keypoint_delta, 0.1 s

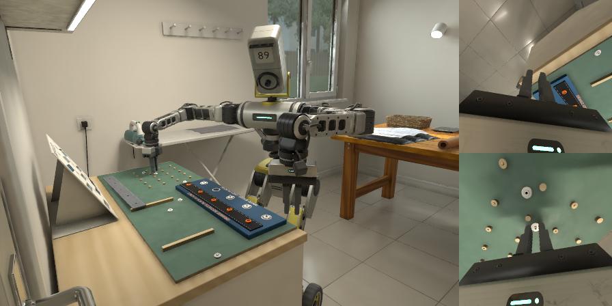R -388 409 1334, 0 100 0, 27 0 96, 14. L 144 314 646, 0 100 0, -96 0 26, 14. Base. Camera 1245, -1 25 97, 100 4 0

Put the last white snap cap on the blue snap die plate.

R500509500501500499500500499 L500500500 B500500500
